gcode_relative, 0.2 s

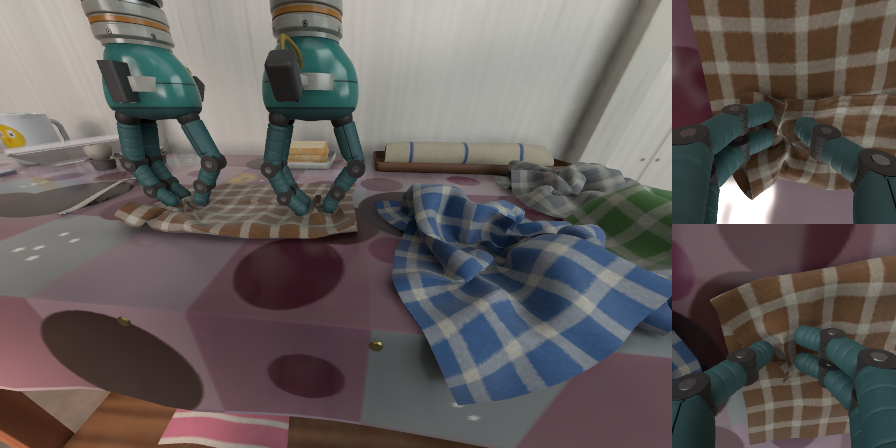R 428 58 824, -1 0 -100, -1 100 0, 15, tips 0 -17 146, 12 16 147, -12 16 147. L 433 224 823, 0 0 -100, -1 -100 0, 15, tips 0 17 145, 12 -16 146, -12 -15 147. Base. Head 6 29. Camera 185 9 925, 87 9 -48, 10 -99 0

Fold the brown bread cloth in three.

T1 G91 G1 X0.0 Y0.0 Z-1.2 A0.0 B0.0 C0.0 S15.9
T2 G91 G1 X0.0 Y0.0 Z-1.5 A0.0 B0.0 C0.0 S15.5
